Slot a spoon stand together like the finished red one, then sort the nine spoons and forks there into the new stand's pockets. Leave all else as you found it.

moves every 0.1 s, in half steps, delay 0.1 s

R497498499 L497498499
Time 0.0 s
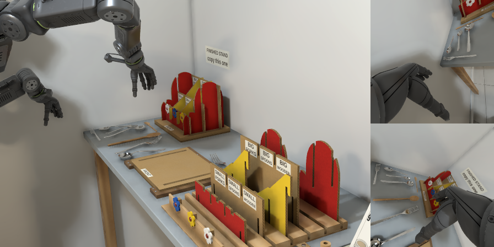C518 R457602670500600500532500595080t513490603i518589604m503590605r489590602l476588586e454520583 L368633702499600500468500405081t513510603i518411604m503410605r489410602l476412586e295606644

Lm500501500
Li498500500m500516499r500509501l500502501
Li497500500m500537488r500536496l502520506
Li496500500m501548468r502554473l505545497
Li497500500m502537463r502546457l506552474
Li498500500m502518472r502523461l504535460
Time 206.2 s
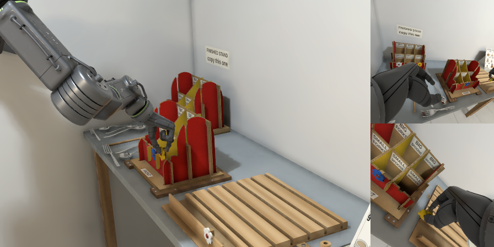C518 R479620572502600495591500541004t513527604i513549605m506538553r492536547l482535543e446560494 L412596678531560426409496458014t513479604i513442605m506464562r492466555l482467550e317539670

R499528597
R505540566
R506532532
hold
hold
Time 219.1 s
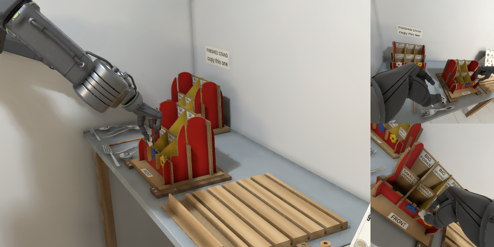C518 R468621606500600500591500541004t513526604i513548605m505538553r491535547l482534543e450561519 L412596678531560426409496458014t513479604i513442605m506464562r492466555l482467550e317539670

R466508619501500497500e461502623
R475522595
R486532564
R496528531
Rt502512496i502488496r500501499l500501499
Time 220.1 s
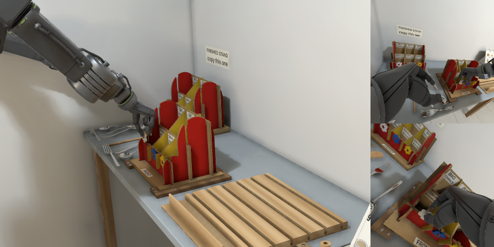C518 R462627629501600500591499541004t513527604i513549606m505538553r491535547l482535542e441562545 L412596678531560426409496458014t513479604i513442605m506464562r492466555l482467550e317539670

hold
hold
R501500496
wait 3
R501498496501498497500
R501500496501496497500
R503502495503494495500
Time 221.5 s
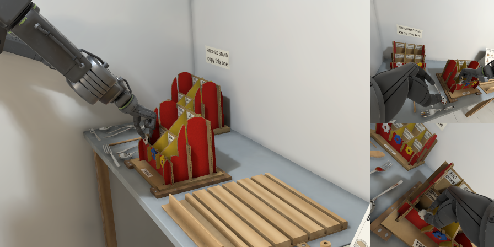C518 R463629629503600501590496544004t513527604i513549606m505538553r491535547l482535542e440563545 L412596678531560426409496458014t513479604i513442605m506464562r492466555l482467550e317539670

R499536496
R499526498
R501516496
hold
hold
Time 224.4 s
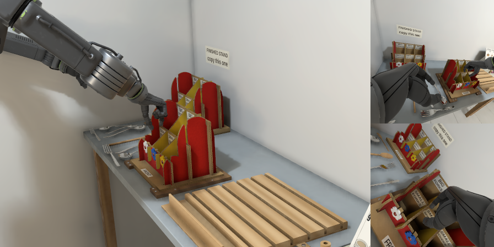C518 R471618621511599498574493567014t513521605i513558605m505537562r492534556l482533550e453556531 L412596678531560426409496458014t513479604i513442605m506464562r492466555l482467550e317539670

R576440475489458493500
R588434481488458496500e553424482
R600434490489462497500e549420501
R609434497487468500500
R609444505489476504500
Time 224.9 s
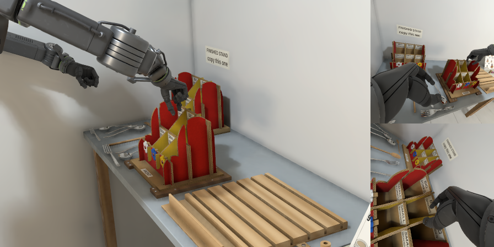C518 R490604616518598494545497589014t513521605i513558605m505536562r492534556l482533550e465542525 L412596678531560426409496458014t513479604i513442605m506464562r492466555l482467550e317539670

R601454512490482508500
R574466513492490507500
R539480508
R513492500498498501500
hold
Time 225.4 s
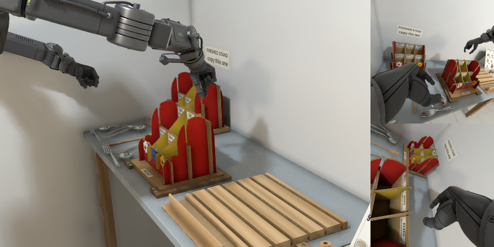C518 R510595618515598489533506594014t513521605i513558605m505536562r492534556l482533550e468532534 L412596678531560426409496458014t513479604i513442605m506464562r492466555l482467550e317539670

hold
hold
B502500495
B507500481
B513499463
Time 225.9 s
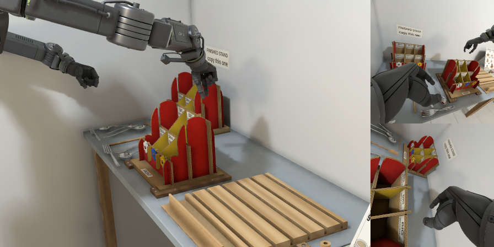C518 R510595618515598488533506594014t513521605i513558605m505536562r492534556l482533550e468532534 L412596678531560426409496458014t513479604i513442605m506464562r492466555l482467550e318539670

B517498449
B518498446
B517499452
B512499466
B505499484
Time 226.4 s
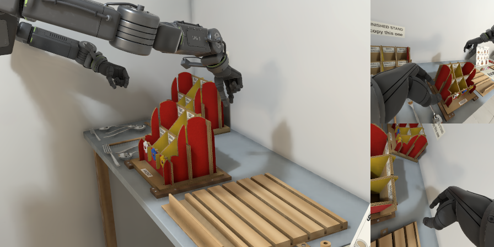C518 R528596594513598486549506587014t513521605i513558605m505536562r492534556l482533550e471532519 L442597669517560422403495475014t513479604i513442605m506464562r492466555l482467550e346539678

hold
hold
hold
hold
hold
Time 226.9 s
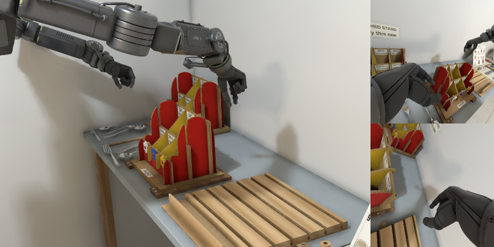C518 R529594589513598486551506586014t513521605i513558605m505536562r492534556l482533550e471532516 L444596667516560422403496477014t513479604i513442605m506464562r492466555l482467550e350539679

R501500497
hold
hold
hold
hold
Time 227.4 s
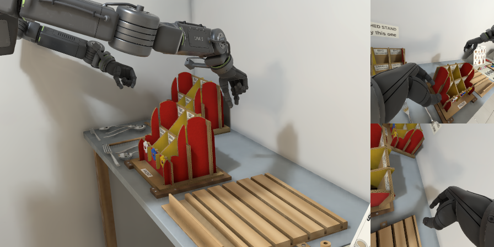C518 R530595590513598486551506586014t513521605i513558605m505536562r492534556l482533550e471532516 L445596668516560422403496477014t513479604i513442605m506464562r492466555l482467550e350539679

hold
hold
R499506496e499508504 L499506496e504510499
R497520497e499524504 L497520497e504524499
R497538497e499540504 L497538497e504542499
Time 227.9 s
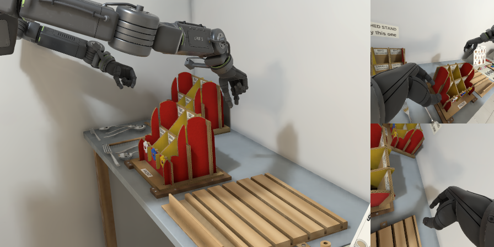C518 R529595590513598486551506586014t513521605i513558605m505536562r492534556l482533550e471532516 L445597668516560422403496477014t513479604i513442605m506464562r492466555l482467550e350539679

R497554499e498552507 L499554498e506554498
R499562498e498558507 L499562498e507562496
R499558498e498556507 L499558498e506558498
R499554496e499554504 L497552499e504556499
R497550497e499552503 L497548497e504554499
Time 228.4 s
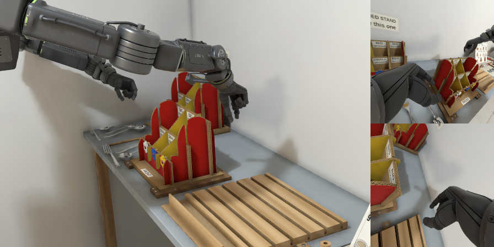C518 R529607590513598486551506586014t513521605i513558605m505536562r492534556l482533550e471543517 L445608668516560421403496477014t513479604i513442605m506464562r492466555l482467550e351550678

R497548497e499552504 L497548497e504554499
R497548497e499552504 L499548496e504552499
R499546496e499550504 L499546498e504550501
R499540496e501546502 L499538498e503546501
R499526496e502536499 L499526498e499534504
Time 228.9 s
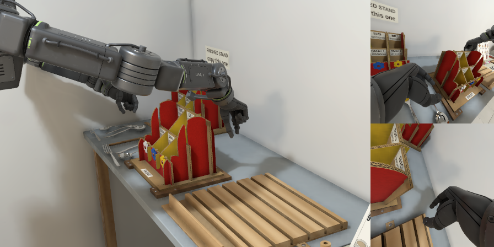C518 R529618590513598486551506586014t513521605i513558605m505536562r492534556l482533550e471554517 L445620668516560422403496477014t513479604i513442605m506464562r492466555l482467550e351561678

hold
hold
hold
R497500499
hold
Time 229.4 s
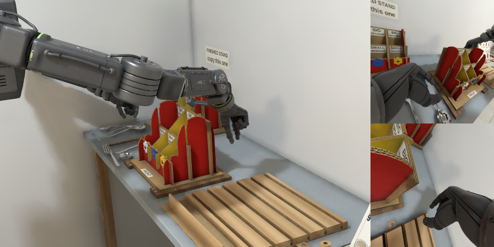C518 R529621590513598486551506586014t513521605i513558605m505536562r492534556l482533550e471558516 L445623668516560422403496477014t513479604i513442605m506464562r492466555l482467550e350565679

hold
Li500499500
Lt500506502i500492502
Lt500517502i500481502
Lt500525500i500475499
Lt500525497i500477496
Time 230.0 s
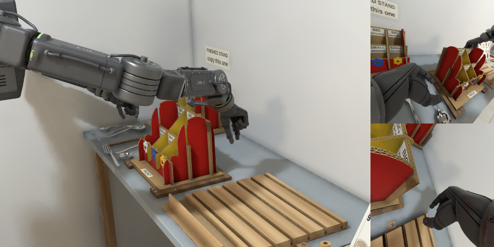C518 R529622590513598486551506586014t513521605i513558605m505536562r492534556l482533550e471558516 L445623668516560422403496477019t513482605i513438606m505464562r492466555l482467550e350565679

Lt500517497
hold
Lt500504499
hold
hold
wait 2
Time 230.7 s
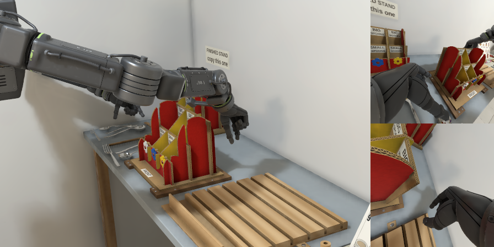C518 R529622590513598486551506586014t513521605i513558605m505536562r492534556l482533550e471558516 L445623668516560422403496477059t512511603i512414605m505464562r492466555l482467550e350565679

L499498496502502499500t500498501i500501500
L499496496508508497500t500491500i500506499
L499494496513516494500t500487495i500511491
L499492496518524492500t500485490
L501492496524528490500t500488487i500509487
L501494496526532489500t501489490i501509492
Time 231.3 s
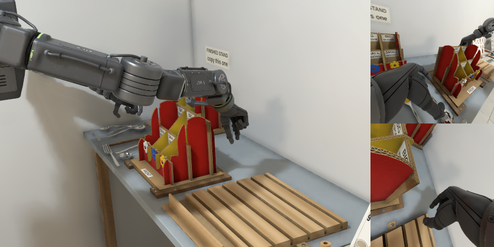C518 R529622590513598486551506586014t513521605i513558605m505536562r492534556l482533550e471558516 L445622667510566425401501488038t512495598i513427597m505464562r492466555l482467550e352565679

L501496496527532487500t501489495i501511496
L503496497527532487500t501489498i501510499
L504498499528532489500t501488500i501511500
L505502503526532489500i501505500
L506506504526532489500i501505500
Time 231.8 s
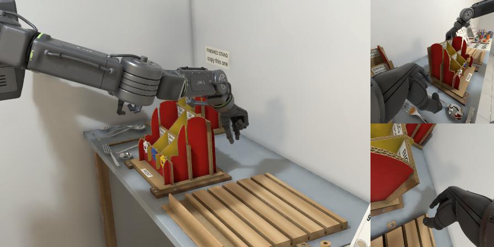C518 R529622590513598486551506586014t513521605i513558605m505536562r492534556l482533550e471558516 L445623668500580439401510513014t514479591i514442592m505464562r492466555l482467550e355565679

L506508506526534489500t501497500i501504500
L508512506528534489500t500504499i501504499
L509514508528532489500t500499497i501510496m500500498r500500499l500500499
L510516509528532489500t500499500i500501500m500500501r500500501l500499500
L508518512528532489500m500500501l500500501
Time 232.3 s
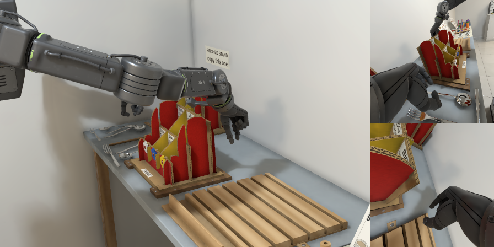C518 R529622590513598486551506586014t513521605i513558605m505536562r492534556l482533550e471558516 L447626670494590458409513540007t514477589i515451590m506464561r492466555l482467550e362567679

L509522514528534489500t500499500i500499501m500500501r499500500l500500501
L510524516528532489500t500499500i499498500
L510526516528532489500i499499500
L508528516526532489500
L510530518526534489500
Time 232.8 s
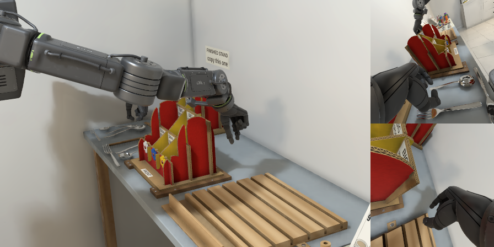C518 R529622590513598486551506586014t513521605i513558605m505536562r492534556l482533550e471558516 L449632675494598479423509564006t514474590i515448591m506464562r491466555l482467550e369569677

L509534520528532489500r501500500
L509542520528530489500
L505556515520524491500
L503564509513516494500
L501548504508508497500
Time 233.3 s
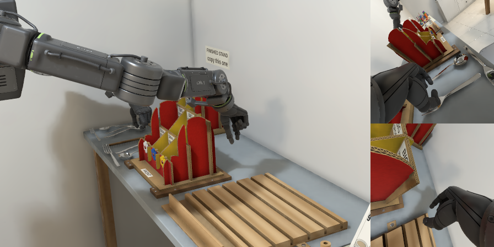C518 R529622590513598486551506586014t513521605i513558605m505536562r492534556l482533550e471558516 L452642680499600497440502580006t514474590i515448591m506464562r492466555l482467550e376571674

L500524500
hold
hold
hold
hold
hold
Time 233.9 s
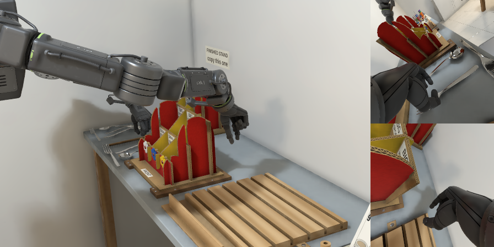C518 R529622590513598486551506586014t513521605i513558605m505536562r492534556l482533550e471558516 L452647681500600500442500582006t514474590i515448591m506464562r492466555l482467550e380574671

hold
hold
L499496498
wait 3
L497510497
L497524497
L497534497
L497536497
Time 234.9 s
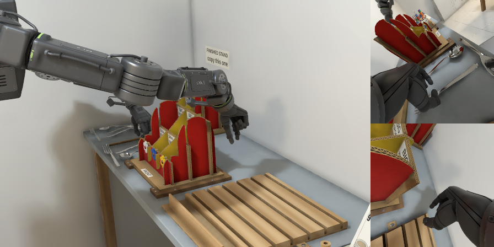C518 R529622590513598486551506586014t513521605i513558605m505536562r492534556l482533550e471558516 L452649681500600500442500582006t514474590i515448591m506464562r492466555l482467550e381574670

L497534499
L497530499
L497518497
L499508496
hold
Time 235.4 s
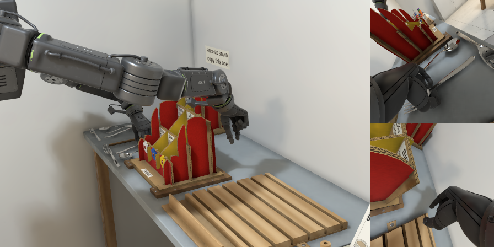C518 R529622590513598486551506586014t513521605i513558605m505536562r492534556l482533550e471558516 L452656681500600499442500582006t514474590i515448591m506464562r492466555l482467550e386577665

Lt500498500i500502500
Lt500496500i500505500
Lt500496500
Lt500496500i501505500
Li501505500
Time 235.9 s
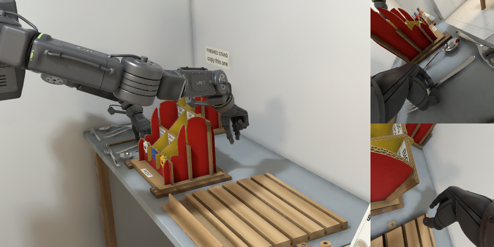C518 R529622590513598486551506586014t513521605i513558605m505536562r492534556l482533550e471558516 L452656681500600500442500582001t514471590i515451592m506464562r492466555l482467550e387577665

Lt500497500i501505500
Lt500501499i500501499
Lt500498498i500503497m500500499r500500499l500500499
Lt501495497i501505496m500500497r500500497l500500498
Lt501493497l501500498
Lt501495498i501504499m500500497l501500498
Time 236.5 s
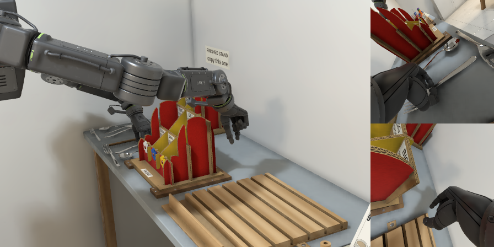C518 R529622590513598486551506586014t513521605i513558605m505536562r492534556l482533550e471558516 L452656681500600500442500582000t514470590i516455591m506464562r492466555l482467550e387577665

Lt500497499i500502499m500500497r499500498l501500498
Lr499500498l500500498
hold
hold
L497482497
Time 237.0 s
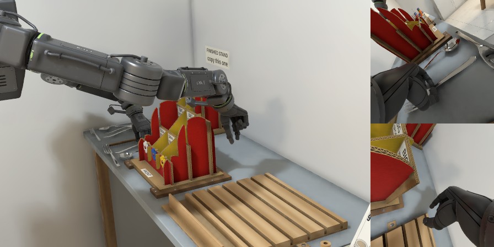C518 R529622590513598486551506586014t513521605i513558605m505536562r492534556l482533550e471558516 L452656681500600500442500582000t514469589i516455591m506464557r491466551l482467546e387577665

L497466497e477486525
L497456499
L497458497
L497470497t501496499i501504499r500499499l500499499
Lt501495498m500499499
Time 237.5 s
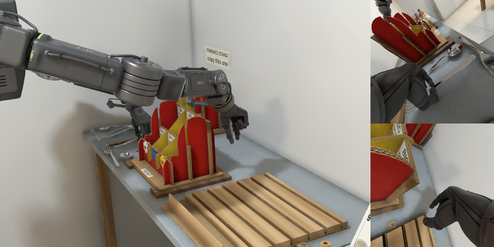C518 R529622590513598486551506586014t513521605i513558605m505536562r492534556l482533550e471559516 L452650681500600500442500581000t514469590i516455591m506464557r491466551l482467546e382574670

Lt501494498i501505498m500499498
Lt501493497i501507497r500499498l500499498
Lt501492496i501507496m500500498
Lm500500498
hold
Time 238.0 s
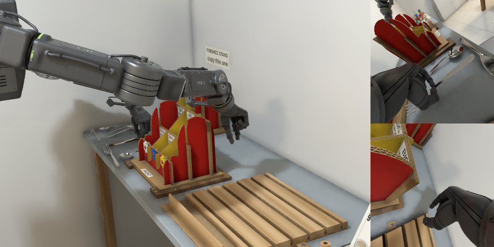C518 R529622590513598486551506586014t513521605i513558605m505536562r492534556l482533550e471559516 L452649681500600500442500581000t515469591i517455592m506463555r491465548l482465544e381574671

Lr500499499l500499499
hold
hold
L497486492506500492500
L494474489513498481500
L490460484520498472500
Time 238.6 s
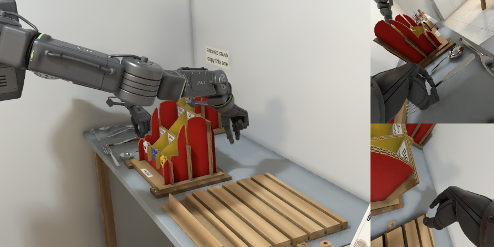C518 R530622590513598486551506586014t513521605i513558605m505536562r492534556l482533550e471559516 L452648680502600502442500581000t515469591i517455592m506463553r492464547l481464543e380574671

L489452479523498467500
L490448476524498465500
L490448476523496463500
L490450476523496463500
L492450475523498463500
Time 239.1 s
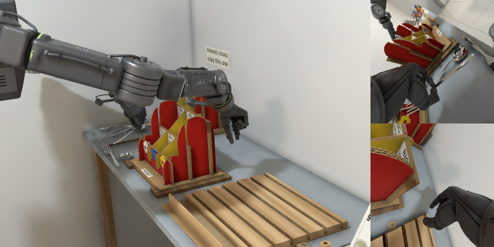C518 R529622590513598486551506586014t513521605i513558605m505536562r492534556l482533550e471559516 L451638677527594520440500580000t515469591i517456592m506463553r492464547l481464543e360569678

L491448473523498463500
L490444472524498465500
L491440467524498465500
L494436464524500465500
L495432460525500462500
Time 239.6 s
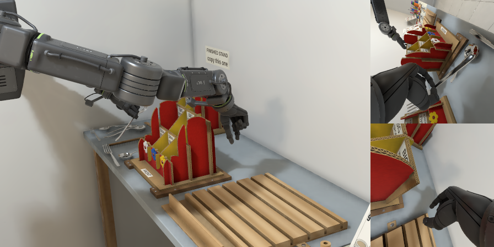C518 R529622590513598486551506586014t513521605i513558605m505536562r492534556l482533550e471559516 L450625672550578538438501579000t515469591i517456592m506463553r492464547l481464543e348562680

L495430461526498464500
L496430463528498463500
L497430465528496463500
L498432463528496463500
L501434460528494463500
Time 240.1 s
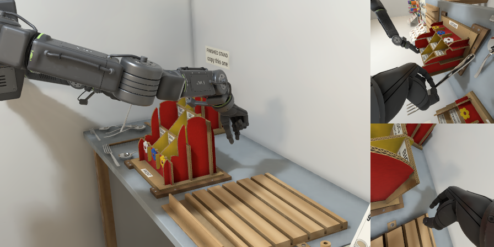C518 R529622590513598486551506586014t513521605i513558605m505536562r492534556l482533550e471559516 L450609664568552552438503579000t515469591i517456592m506463553r492464547l481464543e336569674

L506440449528494465500
L514446436528494465500
L528452421528494465500
L541458408525494468500
L556466403520496477500
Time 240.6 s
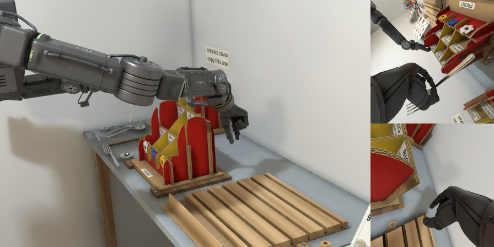C518 R529622590513598486551506586014t513521605i513558605m505536562r492534556l482533550e471559516 L454596651575521562436503577000t515469591i517456592m506463553r492464547l481464543e332588657

L567474406512498485500
L565482423506500492500
L552488442
L529494467
hold
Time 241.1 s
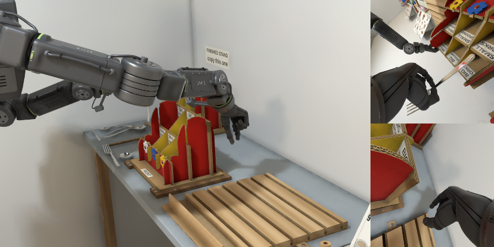C518 R530622589513598486551506586014t513521605i513558605m505536562r492534556l482533550e471559516 L467591635576510565435503576000t515469591i517456592m506463553r492464547l481464543e347602639

hold
Lt502491495m500500499
L498500501
hold
hold
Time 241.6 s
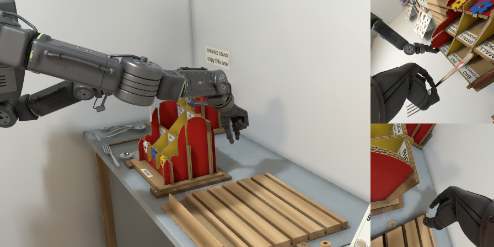C518 R529622590513598486551506586014t513521605i513558605m505536562r492534556l482533550e471559516 L468591633576510564435503576000t515469591i517456592m506463553r492464547l481464543e349603638

hold
hold
Lt501492495i500506497
L498500501
L496500501
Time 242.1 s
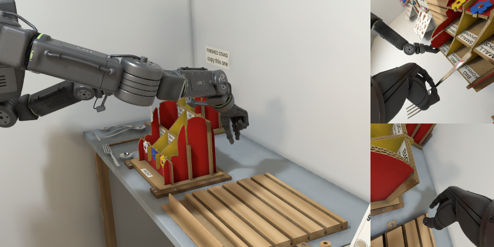C518 R529622590513598486551506586014t513521605i513558605m505536562r492534556l482533550e471559516 L468591633576510564435503576000t516469591i516455592m506463553r492464547l481464543e349603638

Lt501493496i501505498
Lt501495497i501503499m500500502r500500501l501501501
hold
Li501504498m500500503r500501502l501501502
Lt501494496
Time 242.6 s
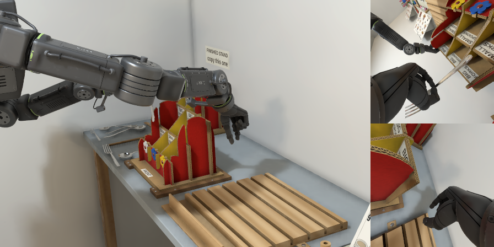C518 R529622590513598486551506586014t513521605i513558605m505536562r492534556l482533550e471559516 L468591634576510564435503576000t516469591i516455592m506463554r492464548l482465544e349603638

L509500501503504501500t501493496i501505497m500500501l501500500
L525502506504512505500t501492495i501506496m500500499r500500499l500500499
L541502514506520506500
L551502519507524508500i500508496m500500498r500499498
L554502522508526510500
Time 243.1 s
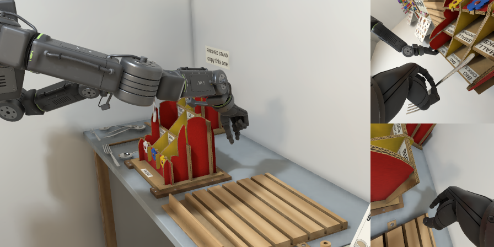C518 R529622589513598486551506586014t513521605i513558605m505536562r492534556l482533550e471559516 L473592635580510559441499581000t516468590i517455592m506463554r492465548l482466544e353600645

L555502519508526510500
L543518515507522508500
L527546504504516507500i502507495m500499499l500499499
L508572491
L497584484
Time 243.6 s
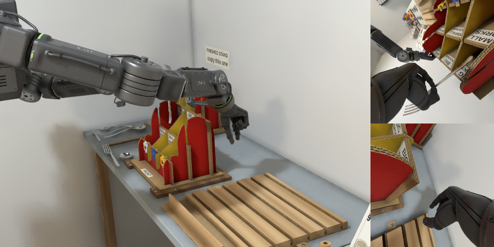C518 R530622590513598486551506586014t513521605i513558605m505536562r492534556l482533550e471559516 L484597638588513546455492589000t516468590i517455593m506462553r492464547l482465543e364589661

L492586482
L492582484t500493497
L494570487
L493556492
L494538496t500497498i499504497
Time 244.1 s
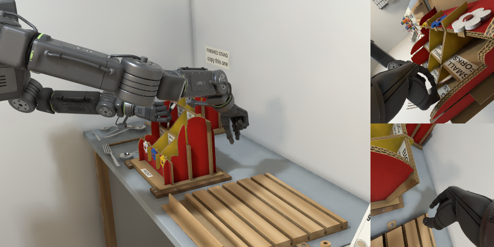C518 R529622590513598486551506586014t513521605i513558605m505536562r492534556l482533550e471559516 L483615635588513545456492589000t516468590i519455593m506462553r492464547l482465543e362596653

Lt500500499i500501500
Lt500501500i500499500
Lt501502500i501498500
Lt500503500i500497500
L497498499t500503500i500496500
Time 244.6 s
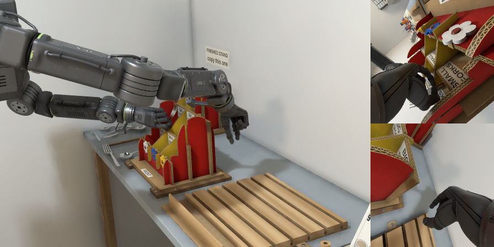C518 R529622590513598486551506586014t513521605i513558605m505536562r492534556l482533550e471559516 L482619634588513545456492589000t517470590i519454593m506462553r492464547l482465543e362597650

Lt499505500i499493499m500501504r500501504l500500502
Lt499502500i499495499m500502506r500501503l500502504
Li498497499m500500506r500502506l501502505
Lt499500501i497499500m500500505l500501503
Lm500500504r500501504l500500502
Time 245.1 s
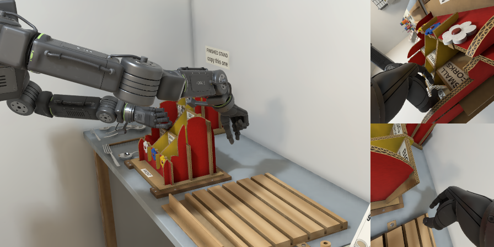C518 R529622590513598486551506586014t513521605i513558605m505536562r492534556l482533550e471559516 L482619634588513545456492589006t516473590i517447592m506463558r492466552l482467547e361597650

Ll500500501
Lr500500502l500500501
hold
Ll500500501
Lm500500501l501501501
Ll501501501
hold
L499498498
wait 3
L475490487
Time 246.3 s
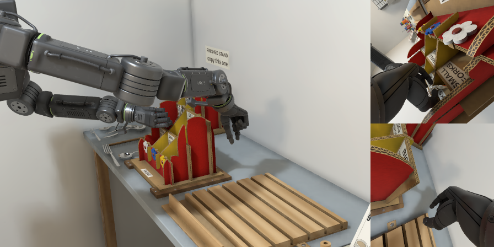C518 R529622590513598486551506586014t513521605i513558605m505536562r492534556l482533550e471559516 L483619634588513545456492589006t515474591i515447592m506463562r492466556l482467550e362597650

L450476477
L428452467500502500500
L423430473499502503500
L439426506494506515500
L460434543490508527500e496406613
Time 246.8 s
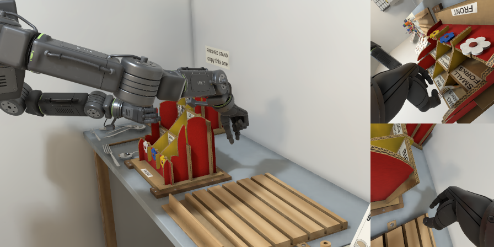C518 R529622590513598486551506586014t513521605i513558605m505536562r492534556l482533550e471559516 L474613630589514544457492590006t515474591i515447592m506463562r492466556l482467550e352596652

L481452574487512536500e519372633
L493466585484510539500e531354625
L496476588484508541500e535348604
L493484585484506541500e534352581
L489492580482502542500e527376556
